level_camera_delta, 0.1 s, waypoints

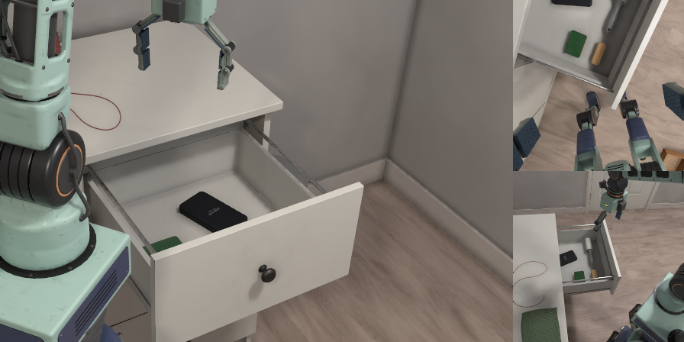R -83 723 1258, 0 100 0, 94 0 -35, 138. Camera 1251, 4 59 81, 100 -6 0

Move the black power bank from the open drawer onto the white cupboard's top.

hold
